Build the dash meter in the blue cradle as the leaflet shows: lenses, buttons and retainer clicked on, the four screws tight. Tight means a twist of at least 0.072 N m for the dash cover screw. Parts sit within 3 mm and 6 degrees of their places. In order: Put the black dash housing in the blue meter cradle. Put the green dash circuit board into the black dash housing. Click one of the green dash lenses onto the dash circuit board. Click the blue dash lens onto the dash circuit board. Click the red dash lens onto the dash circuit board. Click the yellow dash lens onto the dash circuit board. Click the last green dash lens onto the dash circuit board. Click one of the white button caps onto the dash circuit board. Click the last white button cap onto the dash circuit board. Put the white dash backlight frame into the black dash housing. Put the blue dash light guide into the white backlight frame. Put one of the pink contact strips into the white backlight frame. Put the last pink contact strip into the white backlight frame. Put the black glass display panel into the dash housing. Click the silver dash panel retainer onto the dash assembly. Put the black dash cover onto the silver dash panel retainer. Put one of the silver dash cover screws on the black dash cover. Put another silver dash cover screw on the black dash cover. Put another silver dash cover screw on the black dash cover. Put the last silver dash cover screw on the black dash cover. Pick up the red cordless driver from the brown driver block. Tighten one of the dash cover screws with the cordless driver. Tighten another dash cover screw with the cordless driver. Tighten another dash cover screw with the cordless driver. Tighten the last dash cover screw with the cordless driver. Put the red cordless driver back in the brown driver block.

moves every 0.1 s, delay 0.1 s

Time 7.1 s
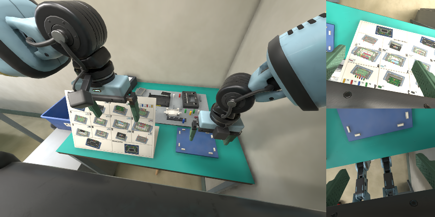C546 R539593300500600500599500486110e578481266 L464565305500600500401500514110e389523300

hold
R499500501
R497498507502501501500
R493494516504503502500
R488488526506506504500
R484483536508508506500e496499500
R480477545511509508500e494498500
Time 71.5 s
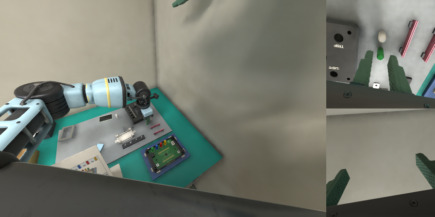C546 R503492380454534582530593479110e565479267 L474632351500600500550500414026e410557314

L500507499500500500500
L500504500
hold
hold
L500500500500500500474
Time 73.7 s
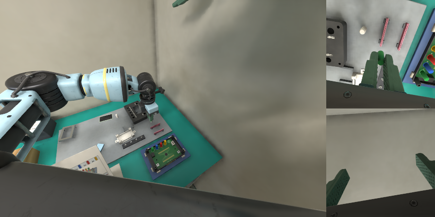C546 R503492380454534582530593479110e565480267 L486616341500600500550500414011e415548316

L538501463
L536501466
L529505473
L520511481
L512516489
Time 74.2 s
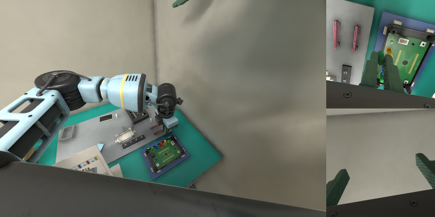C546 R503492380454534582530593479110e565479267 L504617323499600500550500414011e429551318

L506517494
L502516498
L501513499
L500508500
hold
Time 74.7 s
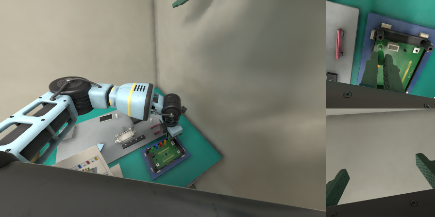C546 R503492380454534582530593479110e565479267 L506625321500600500550500414011e431555318

hold
hold
L500503501
L500506501
L500509500499500501500
L500509500
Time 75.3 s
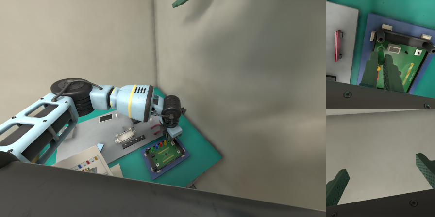C546 R503492380454534582530593479110e565479267 L506627321499600500550500414011e431556318

L500509500500500500500
L500508500
L500507501
L500506501
L500507500
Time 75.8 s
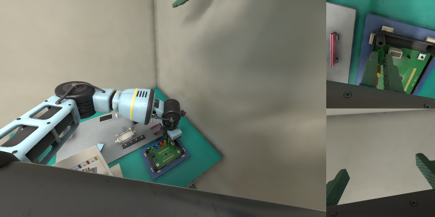C546 R503492380454534582530593479110e565479267 L506631321499600499550500414011e432558318

L500509500e502501501
hold
hold
L500505500
L500502500
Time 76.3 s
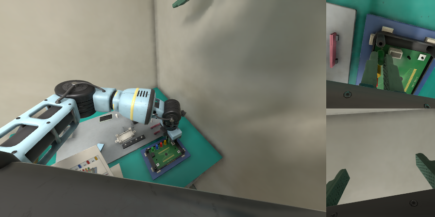C546 R503492380454534582530593479110e565480267 L506631321499600499550500414011e432557318

L500499500
L500496500
hold
hold
hold
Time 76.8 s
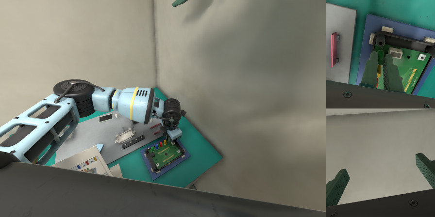C546 R503491380454534582530593479110e565479267 L506630321499600500550500414011e432557318

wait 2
L500502500
L500503500
L500503500500500500510
L500501500500500500506
hold
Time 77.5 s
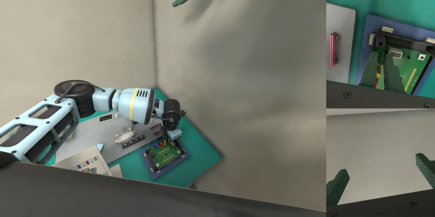C546 R503492380454534582530593479110e565479267 L506631321499600500550500414020e432557318

hold
L500499500
L500495500
L499489500
L497482501
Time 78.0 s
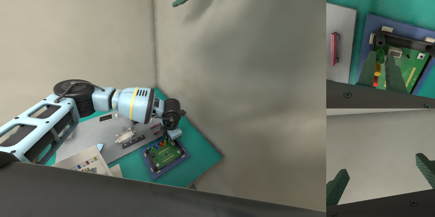C546 R503492380454534582530593479110e565479267 L506629321499600500550500414017e432556318

L494477503500500500509
L487480507500498500500
L476486513500496500500
L465492519500494500500
L457497523500493500500
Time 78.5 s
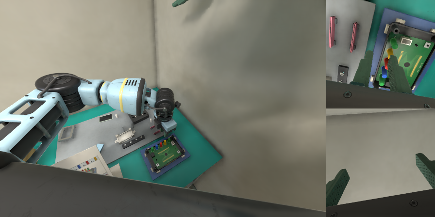C546 R503492380454534582530593479110e565479267 L496620326499600500555500417026e421551317

L453500525500493500500
L453501525500493500500
L453500526500493500500e466496488
L452500525500493500500e469495487
L452500525500493501500
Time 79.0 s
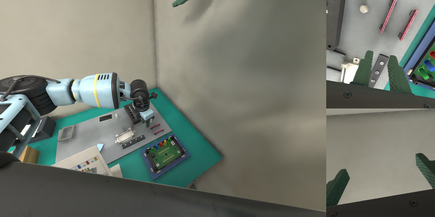C546 R503492380454534582530593479110e565479267 L470620340500600500566500425026e401549311

L452501525500492501500
L453501525500492500500
L453500525500493500500
L453499525500493500500
L453499525500493500500
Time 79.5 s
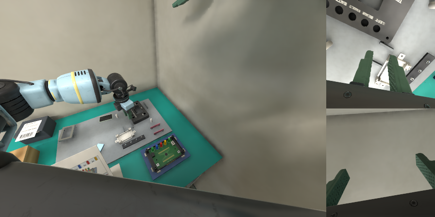C546 R503492380454534582530593479110e565479267 L445620354500600499576500435026e389550304

L454500524500493500500
L457502523500493501500
L468508517501495501500e497501498
L479514511501497500500e499503499
L489515506e501505501
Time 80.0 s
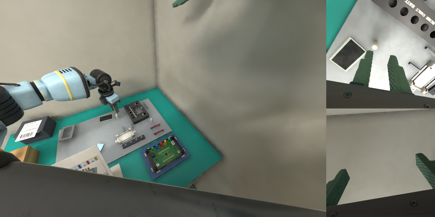C546 R503492380454534582530593479110e565479267 L425623365500600499582500443026e385551301

L496513502
L500508500
hold
hold
hold
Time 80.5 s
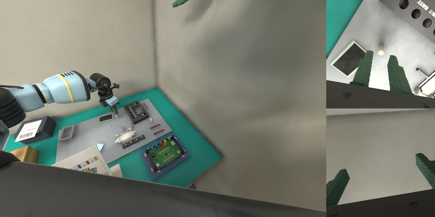C546 R503492380454534582530593479110e565479267 L424627365500600500582500443026e385552301

L501506501
L501511501499499501500
L501514500
L501515501
L500513500
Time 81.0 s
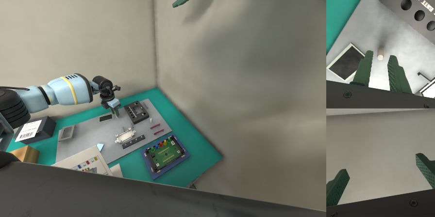C546 R503492380454534582530593479110e565479267 L425632365499600499583500444026e387555303

L500508500
L500503500
L500501500
hold
L500500500500500500474
hold
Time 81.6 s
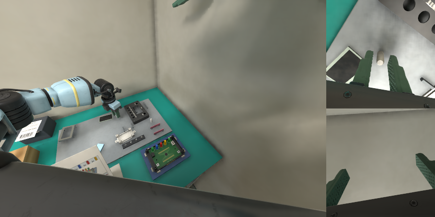C546 R503492380454534582530593479110e565479267 L425635365499600499583500444025e388556303

hold
hold
hold
hold
L500495500
L500488500
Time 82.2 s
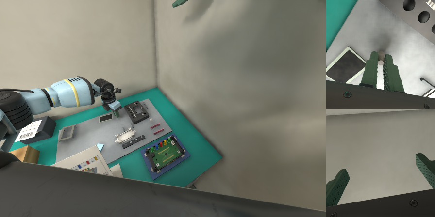C546 R503492380454534582530593479110e565479267 L425634365499600499583500444011e388556303

L500481500
L500478500
L500477500
L502476498
L505478494
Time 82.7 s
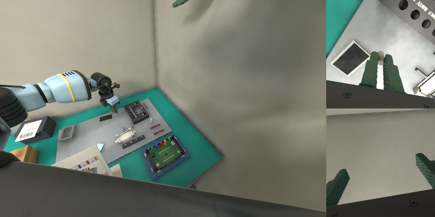C546 R503492380454534582530593479110e565479267 L425624365499600499583500444011e386551302

L510481490
L518488480
L527493472
L533498465e496495497
L535500462
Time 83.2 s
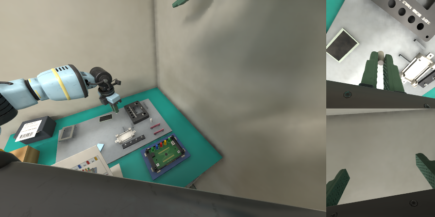C546 R503492380454534582530593479110e565480267 L434616355499600499583501444011e383548300

L537500461
L537500461
L536501461
L536501461
L537500461500501499500e515499511
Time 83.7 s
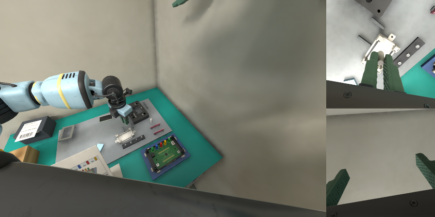C546 R503492380454534582530593479110e565479267 L454616333499600499583501444011e387548302

L537500461e519498513
L536500461
L536500461
L537500461
L537500461
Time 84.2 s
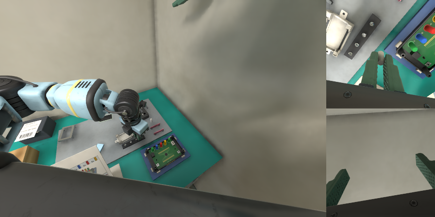C546 R503492380454534582530593479110e565479267 L473616312499600500582501443011e400548310

L535501461
L532502464e539503513
L525505473
L518510481
L511515489
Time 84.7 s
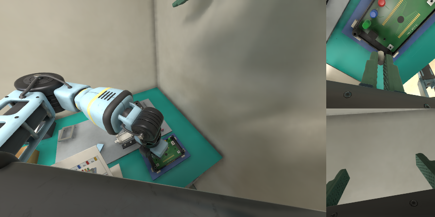C546 R503492380454534582530593479110e565479267 L490618294499600500582501443011e418551316

L505518494
L502516498
L501513499
L500507500
hold
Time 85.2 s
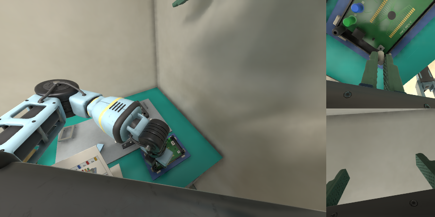C546 R503492380454534582530593479110e565479267 L492626291499600499582500443011e421556316

hold
hold
L500503500499500500500
L500506501498500500500
L500508501
L500508500
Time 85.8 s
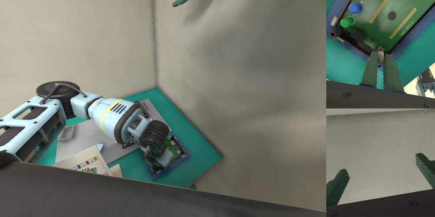C546 R503492380454534582530593479110e565479267 L492627292499600498582499443011e420558316

L500507499
L500507500
L501507500
L500506500
L500507500
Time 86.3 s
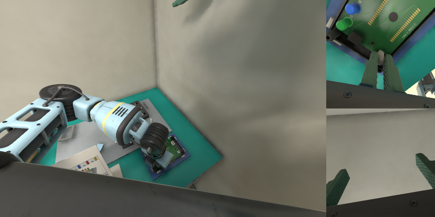C546 R503492380454534582530593479110e565479267 L492630292499600498582500443011e421560316

L500509500
hold
L500508500
L500505500
L500502500
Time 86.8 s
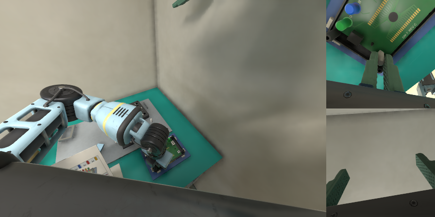C546 R503492380454534582530593478110e565480267 L492631292499600498582500443011e421560316

L500499500
L500496500
hold
L500498500
hold
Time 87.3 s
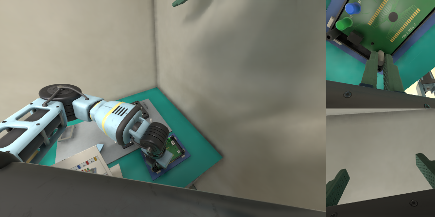C546 R503491380454534582530593479110e565479267 L492630292499600498582499443011e421559316

hold
L500501500
L500502500
L500503500
L500502500500500500510
L500501500500500500506
hold
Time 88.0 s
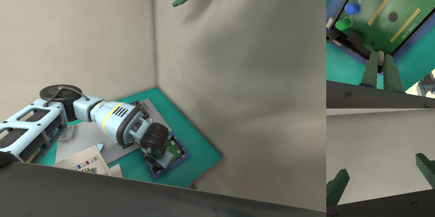C546 R503492380454534582530593479110e565479267 L492630292499600498582499443017e421560316

hold
hold
L500494500e500493501
L500487500
L500480504
L498478509500501500509
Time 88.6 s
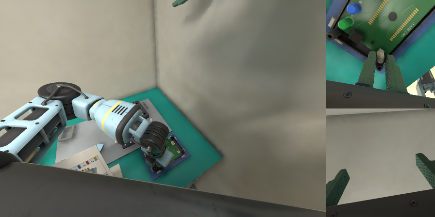C546 R503492380454534582530593479110e565479267 L492627292499600498582499443017e420556316

L496482522500508500500
L493489535500515500500
L491495546500519500500
L490498553501521500500
L489500555501522500500e490493498
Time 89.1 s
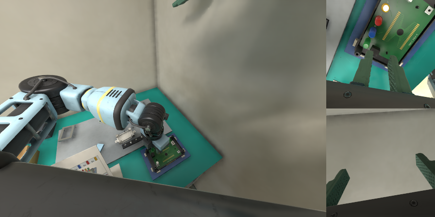C546 R503492380454534582530593479110e565479267 L489620309499600498567499426026e413551315

L489500556501523500500e494494498
L490500556501523500500e498497499
L490499556501522499500e502499501
L489501554500522500500e505501502
L490501551501521500500e509502503
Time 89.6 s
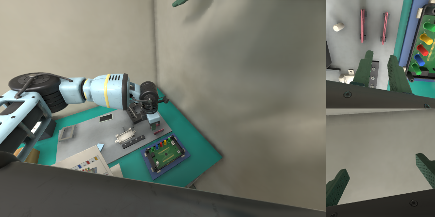C546 R503492380454534582530593478110e565480267 L483620340499600499531499405026e413550315

L493506540501516500500
L495514527501511500500
L498516514501506500500
L499514505
L500509501
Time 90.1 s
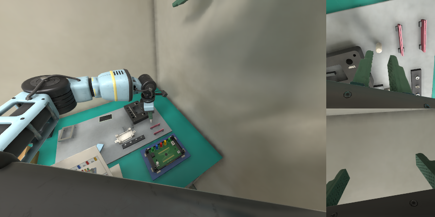C546 R503492380454534582530593479110e565479267 L480625355499600499510499400026e417553316

L500503500
hold
hold
L500505500500501500500
L500510500
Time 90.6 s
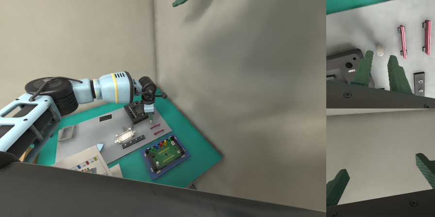C546 R503492380454534582530593479110e565479267 L480627356499600500509500400026e417554316

L500514500
L500515500
L500512500
L500508500
hold
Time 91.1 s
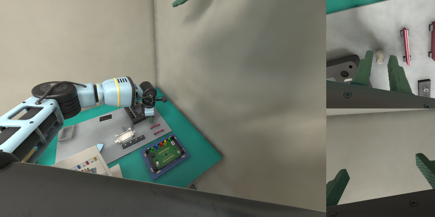C546 R503492380454534582530593479110e565479267 L480634356499600500509500400026e418557316

hold
L500500501500500500474
hold
hold
hold
